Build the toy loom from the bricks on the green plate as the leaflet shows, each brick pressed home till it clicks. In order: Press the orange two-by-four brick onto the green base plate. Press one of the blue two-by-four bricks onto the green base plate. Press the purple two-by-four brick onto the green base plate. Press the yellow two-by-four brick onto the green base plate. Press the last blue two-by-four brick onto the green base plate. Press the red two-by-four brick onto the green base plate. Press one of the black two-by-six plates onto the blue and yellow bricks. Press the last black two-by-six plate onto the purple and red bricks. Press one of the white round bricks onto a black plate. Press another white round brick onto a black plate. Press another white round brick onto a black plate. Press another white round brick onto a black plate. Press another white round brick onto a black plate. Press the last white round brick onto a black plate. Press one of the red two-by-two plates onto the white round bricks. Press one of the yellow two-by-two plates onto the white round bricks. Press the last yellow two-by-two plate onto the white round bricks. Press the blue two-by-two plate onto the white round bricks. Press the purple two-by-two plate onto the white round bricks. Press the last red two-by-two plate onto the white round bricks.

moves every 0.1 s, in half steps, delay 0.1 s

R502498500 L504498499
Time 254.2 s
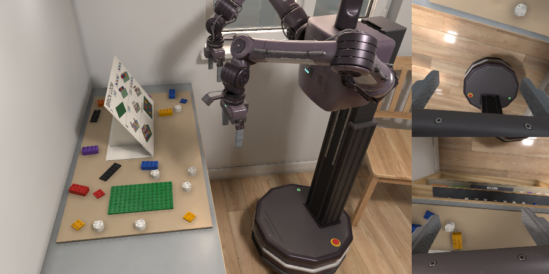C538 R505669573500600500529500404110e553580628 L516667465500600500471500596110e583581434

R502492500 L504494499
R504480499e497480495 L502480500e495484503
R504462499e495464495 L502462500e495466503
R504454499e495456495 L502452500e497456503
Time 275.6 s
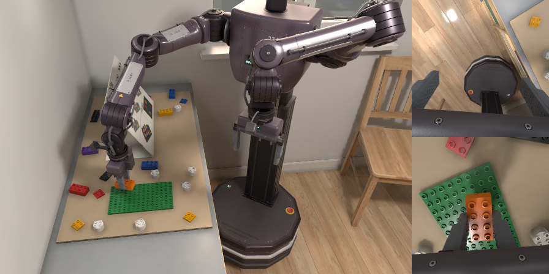C538 R426715454500600500516500599030e445618521 L530654426500600500413500549110e601569450

R559520462500468500500
R547520473498474500500
R531516483498482500500
R515508492
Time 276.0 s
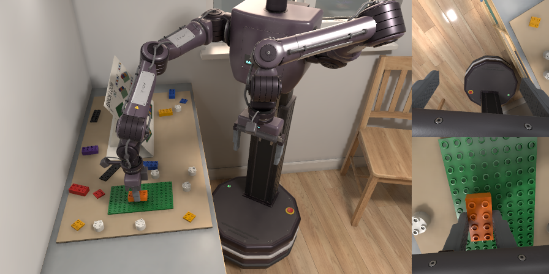C538 R437719444500600500492500600030e453621512 L530654425500600500413500549110e601568450

R506502501500498500500
hold
R501498506
hold
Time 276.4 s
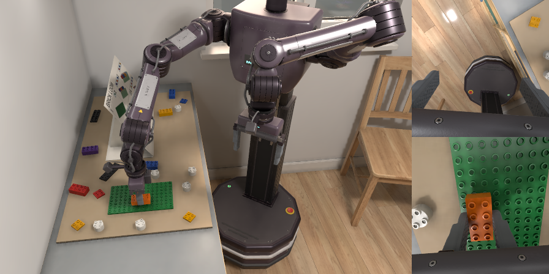C538 R439720443500600500488500599030e455622511 L530654426500600500413500549110e601568450

R499502504
R499508504
R499510504
R501506504
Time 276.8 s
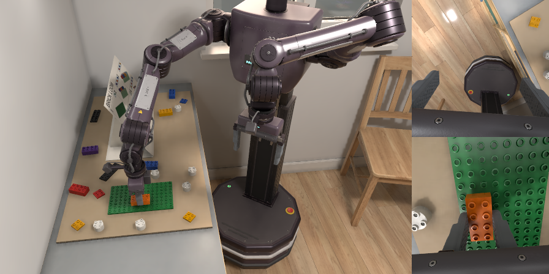C538 R439721443500600500488500599030e455622510 L530654426500600500413500549110e601568450

R501506506
R503506505
hold
hold
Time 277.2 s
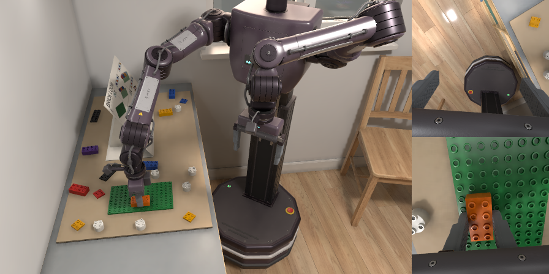C538 R439723443500600500488500599030e456623510 L530654426500600500413500549110e601568450

hold
R503510505
R501516506
R501522506
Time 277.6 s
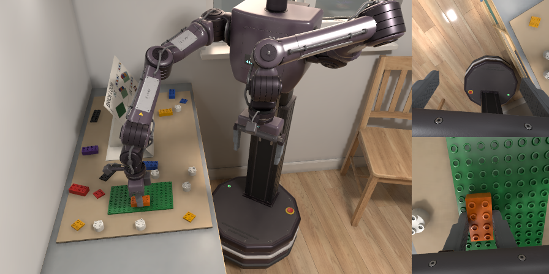C538 R439723443500600500488500599030e456624510 L531654426500600500413500549110e601568450

R501528506
hold
hold
R501512506
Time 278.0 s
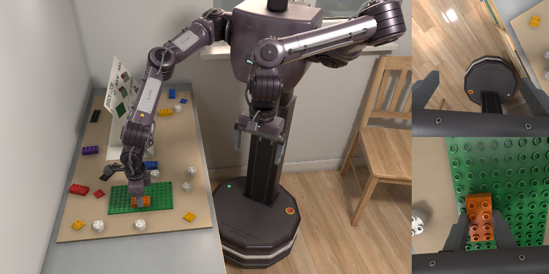C538 R438724443500600499489501599031e457625509 L531654426500600500413500549110e600569450

R503502505502500500515
R503500505
R503498505
hold
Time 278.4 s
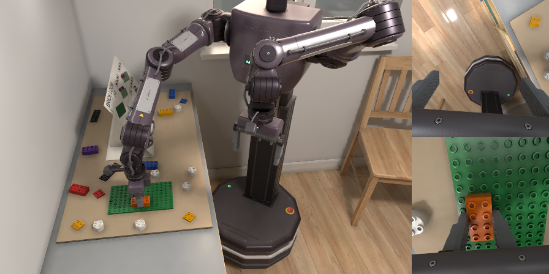C538 R439723443500600500489500599030e457624510 L530654425500600500413500549110e600569450

hold
hold
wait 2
R501498504
R501496504
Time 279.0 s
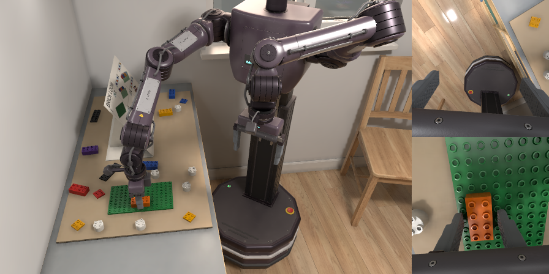C538 R439724443500600500488500599046e457624510 L530654425500600500413500549110e601568450

R503480505
R505464511500502500500
R517466539501512496500
R533478570500524490500
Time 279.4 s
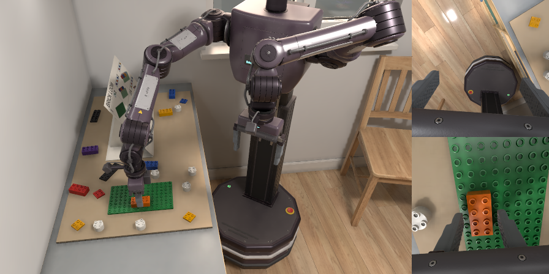C538 R439720443500600500489500599046e454622511 L530654425500600500413500549110e601568450

R541488589499532488500
R545494594499534488500e440500586
R545498596499534488500
R545502596499536486500
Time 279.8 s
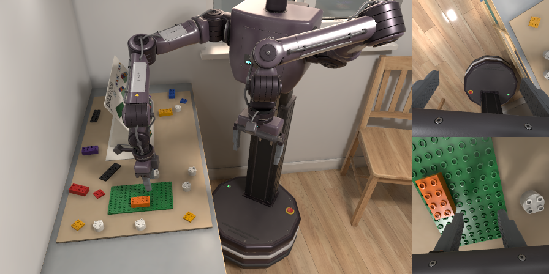C538 R447717460507600499511500599046e439620530 L530654426500600500413500549110e601568450

R545504596499536486500
R543506597497536488500
R542508599498536490500
R540508600496536491500
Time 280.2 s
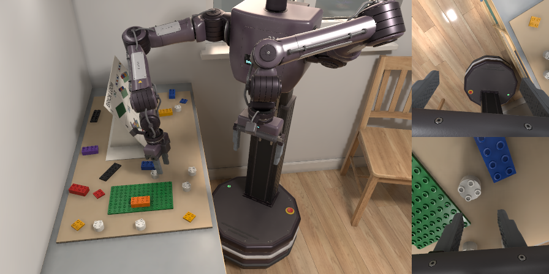C538 R457717481515599494537500593046e431622553 L530654426500600500413500549110e601568450

R536510601496534493500
R532512601497534495500
R526512603499536496500
R520512604499536496500
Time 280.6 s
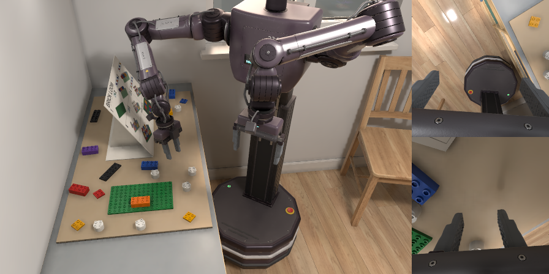C538 R465720503518597486561500579046e431622577 L530654426500600500413500549110e600568450

R512510606500536498500
R505508608500536500500
R498504607500536500500
R491500605500536500500e558450597
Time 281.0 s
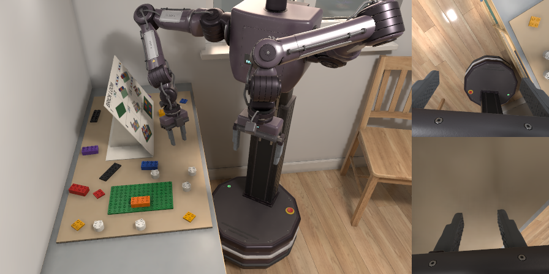C538 R467722526514597481581500559046e437615600 L530654426500600500413500549110e600568449

R484496606500536500500e571448594
R481492605500534500500
R479488605500532500500
R477486604500532500500
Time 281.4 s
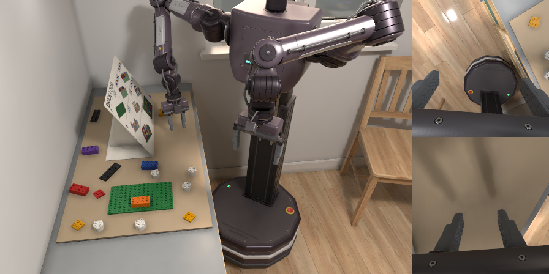C538 R464722550508597478594500535046e453602620 L530654426500600500413500549110e600569450

R475486604502528501500e582444545
R475486606504524501500
R476484608506520501500
R478484608508516500500e543448500
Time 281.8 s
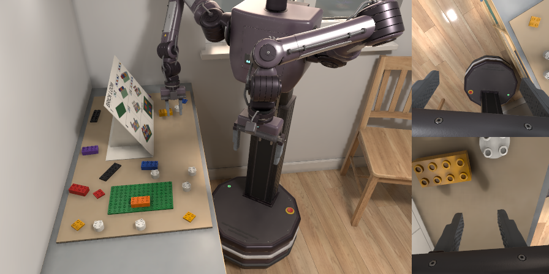C538 R459719573503597478599500514046e471589630 L530654426500600500413500549110e600569449

R480486607511510502500e511442477
R480488607513506501500e482438459
R480488609513504501500e478452460
R482492609515502501500e478466466
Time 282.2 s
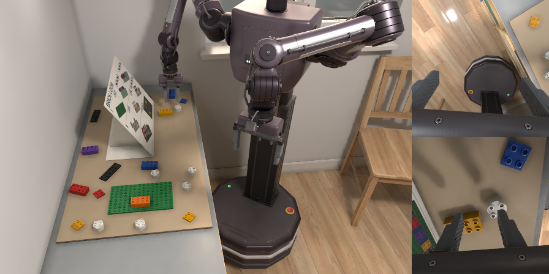C538 R455716597501599485600500505046e475577626 L530654426500600500413500549110e600569450

R484496606515498503500e475480473
R488500597515496503500
R491504576513498501500
R494508553508498500500
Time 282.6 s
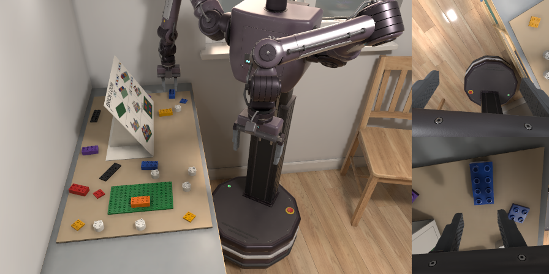C538 R451715620500600496600500506046e471572620 L530654426500600500413500549110e600569449

R498506527504498501500
hold
hold
hold
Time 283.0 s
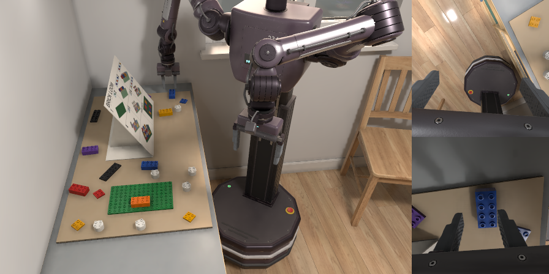C538 R450716627500600500600500507046e470573620 L530654426500600500413500549110e600569449

hold
R512514499502502500500
R520528497502504500500
R516528496
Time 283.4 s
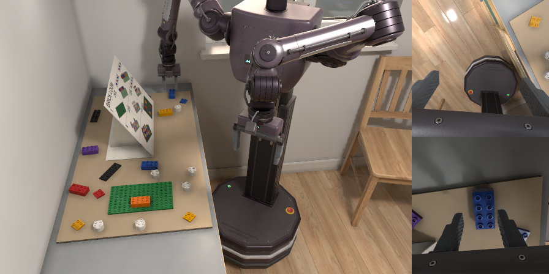C538 R451718626500600501600500506046e469574621 L530654426500600500413500549110e600569449

R506522499
R502520500
R502518501500500500460
R502512501500500500460
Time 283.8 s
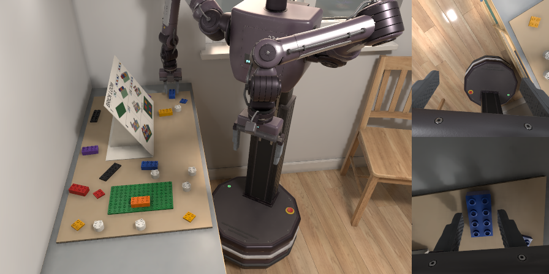C538 R452724626500600501600500505046e466579622 L530654426500600500413500549110e600569449

R502506501500500500460
hold
hold
R502498500500500502464
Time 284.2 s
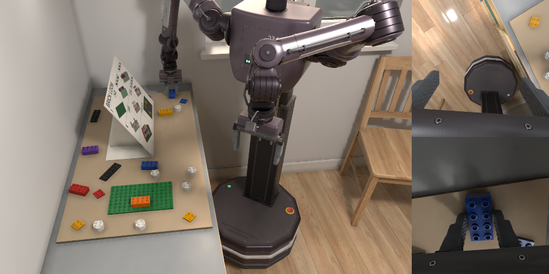C538 R452725626501600501600499505031e465581622 L530654426500600500413500549110e600569449

hold
hold
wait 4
R502482501
R503464497498498500500
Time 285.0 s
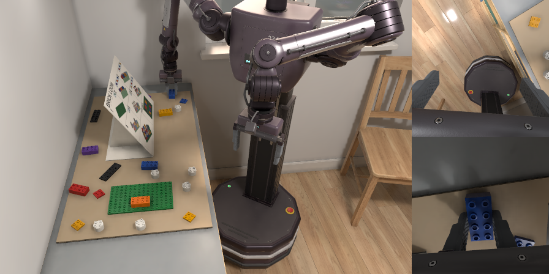C538 R452725626500600501600500505030e465581622 L530654426500600500413500549110e600569449

R504446481498488500500
R503438460500480500500
R503446436500474500500
R502462413500470500500e510472481
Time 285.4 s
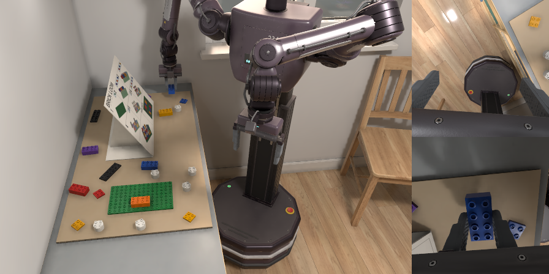C538 R452714621500600500599500513030e470571619 L530654426500600500413500549110e600569449

R500482403500470500500
R502494401500470500500
R504500401500470500500
R504500401500470500500
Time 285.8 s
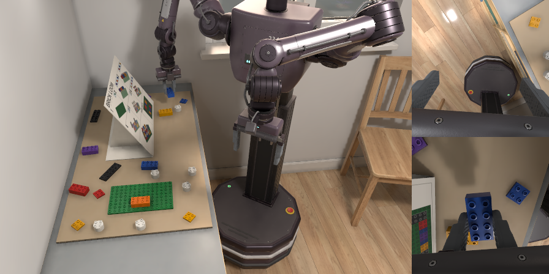C538 R452709601500600501594500535030e469568615 L530654426500600500413500549110e600569449

R502498401498470500500
R501498399498470500500
R503500399500470500500
R503500399500470500500
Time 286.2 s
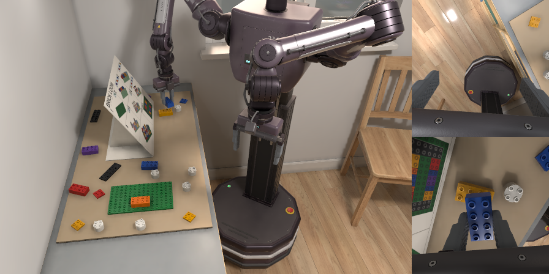C538 R451710579500600500583500556030e460573613 L530654426500600500413500549110e600569449

R502500401500470500500
R502498401500470500500
R503498399498470500500
R504500401498470500500
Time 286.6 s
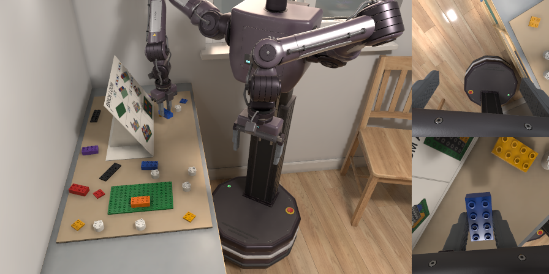C538 R451710556500600501568499574030e448588610 L530654426500600500413500549110e600569450

R503502407500472500500
R501506416500474502500
R502510438500480502500
R505510458500486500500
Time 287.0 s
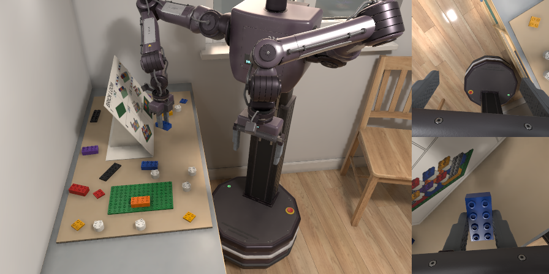C538 R451711536500600500550500586030e438610601 L530654426500600500413500549110e600569450

R504506481
hold
hold
hold
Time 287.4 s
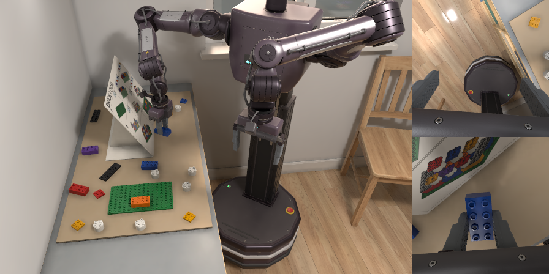C538 R451712530500600500545500589030e436618597 L530654426500600500413500549110e600569450

hold
hold
hold
R502498500
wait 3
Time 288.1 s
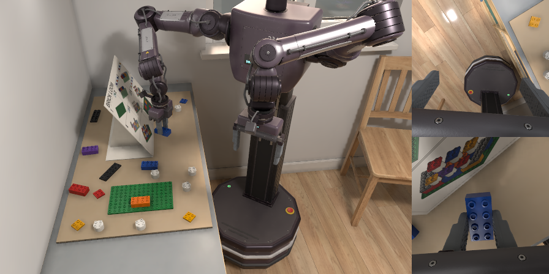C538 R451712530500600500545500589030e436618597 L530654426500600500413500549110e600569450

B501500505
R502500501 B504502518
B508505537
B510507551
B511507556
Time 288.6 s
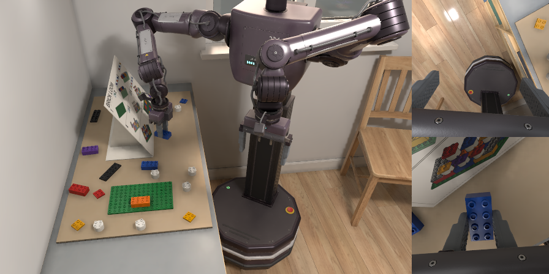C538 R452713522501600500540500592030e434618588 L537654423501600500410501544110e606569450

B511507551
B509505539
B504503521
hold
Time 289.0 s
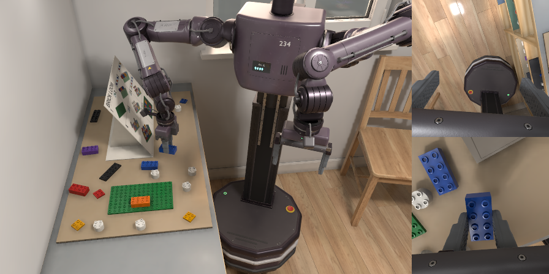C538 R459712499500600501526499597030e431618563 L559655414500600501405500530110e622569452

R497498507
hold
hold
hold
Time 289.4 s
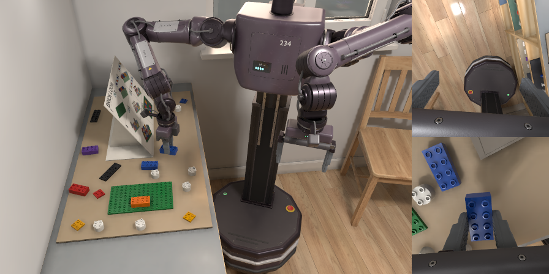C538 R459712500500600500525500597030e431618562 L559654415500600500404500529110e623568453

hold
hold
hold
hold
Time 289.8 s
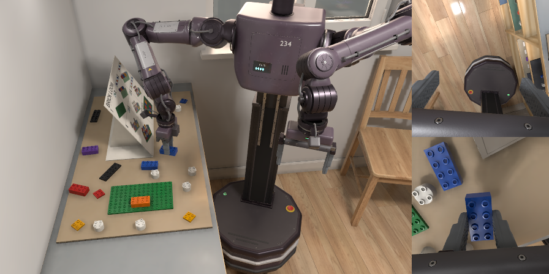C538 R459712499500600500525500597030e431618562 L560654414500600500404500529110e623569453

R503498497500500498500
R514496474498502492500
R527492447494506485500
R537490422493510477500
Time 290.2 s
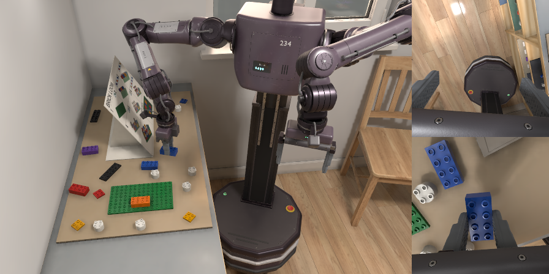C538 R460712496503600499525500597030e431620561 L559654415500600500404500529110e623569453

R539486403491512471500
R533484396491512471500
R525484394490512474500e509542434
R512484392490514476500e507524435
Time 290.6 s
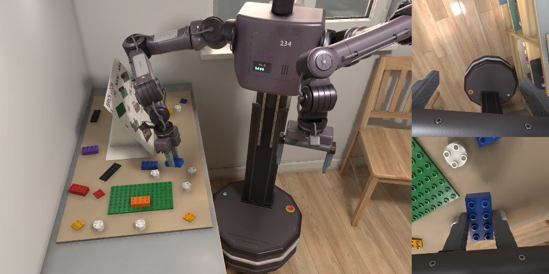C538 R467710476522597492533500594030e431631551 L559654414500600500404500529110e623569453

R499482391491514479500e506508431
R482484395492514485500e510504428
R464488399494514491500e512496427
R445498414497512497500e512488429
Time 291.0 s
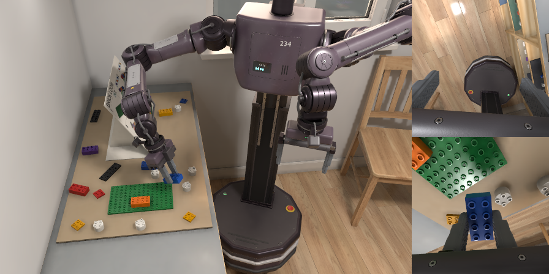C538 R466707452536592484543500590030e433634536 L559654414500600500404500529110e623568453

R426506431499512502500e513484431
R410518459504510509500e515484439
R402530486508504517500e516482445
R403534508510494524500e513476452
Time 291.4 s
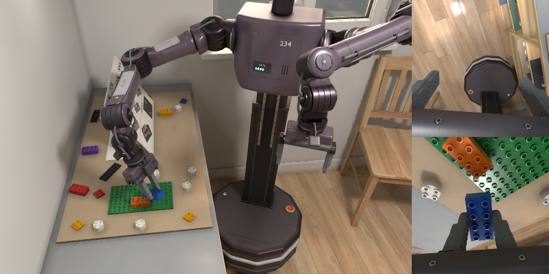C538 R450709437534592481550499587030e435630522 L559654414500600500404500529110e623568453

R410530521510484526500e514478456
R429520523510476524500e516484455
R451510520509470521500e518482461
R468500514506466519500e515482466
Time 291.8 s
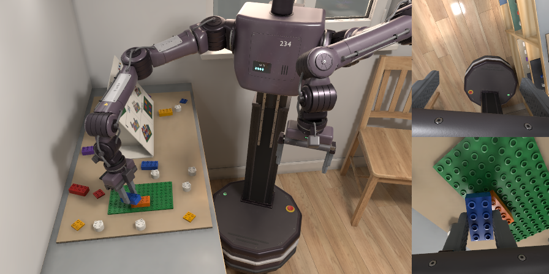C538 R430715440519598491540500591030e437626514 L559654414500600500404500529110e623568453

R478494509504466518500e511486475
R485492506503466514500
R489492505501466512500
R492494502501466512500
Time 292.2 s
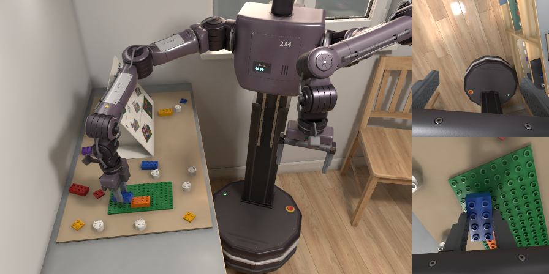C538 R424715441509600499515500599030e439622510 L560654414500600500404500529110e623569453

R496496501500468510500
R500500500500476508500
R502504500499484506500
R502502500499492502500
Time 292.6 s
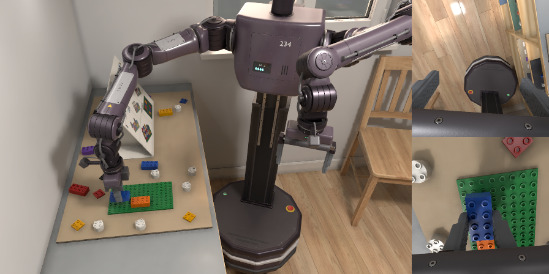C538 R422715441501600500492500600030e439621509 L559654414500600500404500529110e623569453

hold
R503498503500500500500
hold
hold
hold
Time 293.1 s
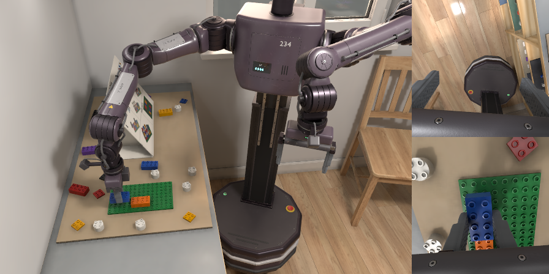C538 R422715441500600500489500599030e439621509 L559654414500600500404500529110e623569453

hold
R505496503
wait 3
R503510503
R503522503
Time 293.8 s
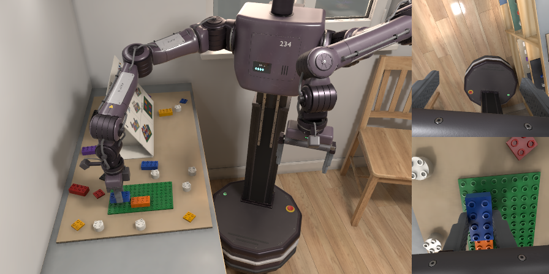C538 R423715441500600500489500599030e439621509 L559654414500600500404500529110e623569453

R503524503
R502522501
R505516503
R505510503
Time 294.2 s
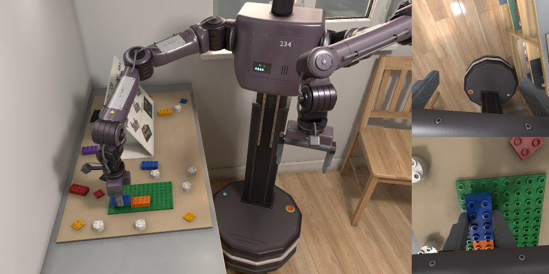C538 R423721441500600500489500599030e440623508 L559654414500600500404500529110e623569453

R503506503
R502506501
hold
hold
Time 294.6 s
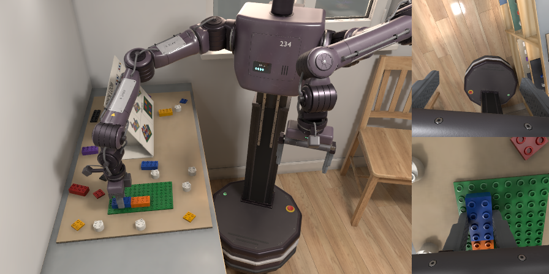C538 R423723441500600500489500599030e441624508 L560654414500600500404500529110e623569453

hold
R502508501
R502514501
R502520501
R502524501
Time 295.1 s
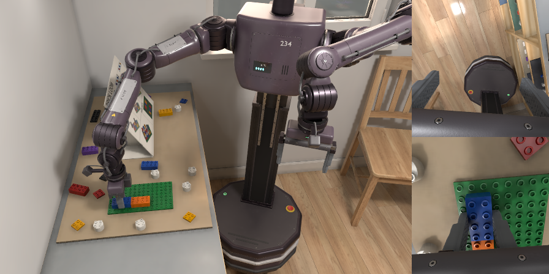C538 R423723441500600500489500599030e441625507 L560654415500600500404500529110e623569453

R502522501
hold
hold
R503508503
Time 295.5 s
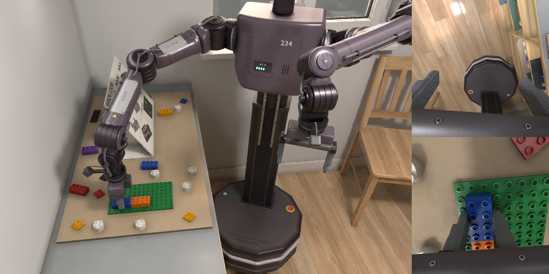C538 R423724441500600500489500599030e442625506 L560654415500600500404500529110e623569453

R503500503500500500515
R502498501
hold
hold
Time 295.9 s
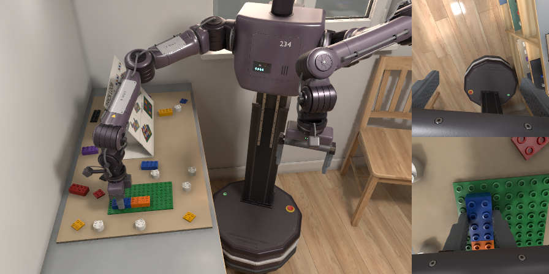C538 R423724441500600500489500599030e441625507 L559654414500600500404500529110e623569453

R505496503
hold
hold
hold
R503478503
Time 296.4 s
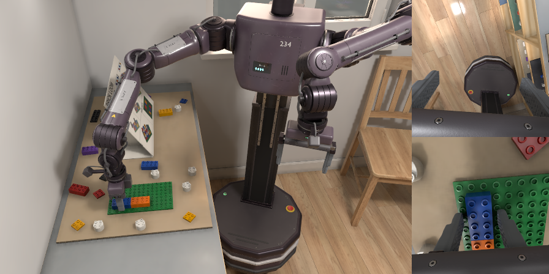C538 R423724441500600500489500599045e441625507 L559654414500600500404500529110e623569453

R501458504500502500500
R491450516500514500500
R483452533500526500500
R477458542500532500500
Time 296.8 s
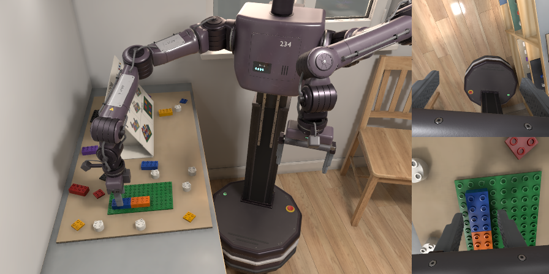C538 R422717442500600500493500600045e439622510 L560654414500600500404500529110e623569453

R474466545500536500500e483480531
R470472548500538500500e483478533
R471476550500538500500e483486535
R470482554500538500500e484494539
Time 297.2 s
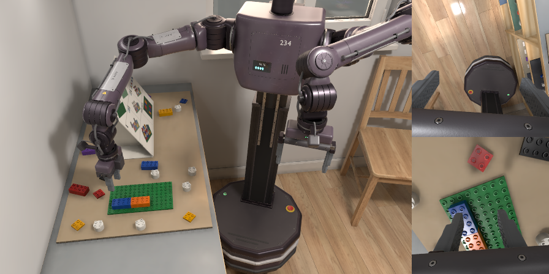C538 R416709452500600500520500598045e434617521 L559654414500600500404500529110e623568453

R466482555500538498500
R461484562500536500500
R462486564500536500500
R459490563500538500500
